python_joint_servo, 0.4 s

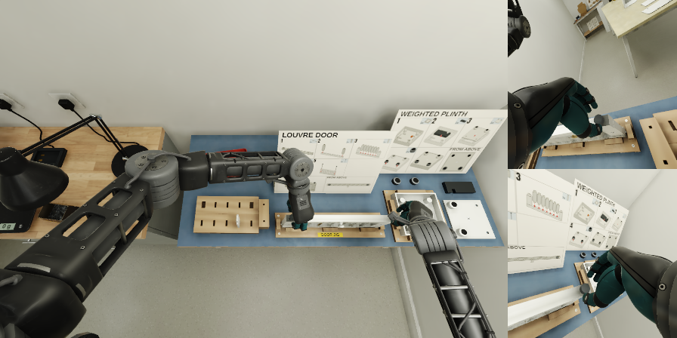R joints -6 46 -13 105 12 -63 58, 481 -411 991, 1 1 -100, 87 -49 0, 33, tips 15 23 124, 24 71 125, 6 70 125, -10 41 65. L joints 58 8 -91 68 100 -73 -93, 389 -74 990, 0 0 -100, 83 55 0, 33, tips 15 -23 124, 24 -71 126, 6 -71 125, -10 -40 66. Torso joints 592. Base. Head 16 67. Camera 216 16 1732, 38 10 -92, 27 -96 0
right.servo_j([-0.104, 0.799, -0.228, 1.841, 0.205, -1.101, 1.015])
right.gripper.move(0.033)
right.move_thumb(0.015, 0.023, 0.124)
right.move_index(0.024, 0.071, 0.125)
right.move_middle(0.006, 0.070, 0.125)
right.move_ring(-0.010, 0.041, 0.065)
left.servo_j([1.014, 0.136, -1.581, 1.191, 1.752, -1.269, -1.629])
left.gripper.move(0.033)
left.move_thumb(0.015, -0.023, 0.124)
left.move_index(0.024, -0.071, 0.126)
left.move_middle(0.006, -0.071, 0.125)
left.move_ring(-0.010, -0.040, 0.066)
torso.move(0.592)
base.move(0.000, 0.000, 0.000)
head.move(0.272, 1.170)

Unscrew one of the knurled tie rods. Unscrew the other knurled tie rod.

right.servo_j([0.115, 0.432, -0.207, 1.671, -0.197, -1.711, 1.572])
right.move_thumb(0.015, 0.022, 0.124)
left.servo_j([1.079, -0.187, -1.711, 0.832, 1.672, -1.702, -2.402])
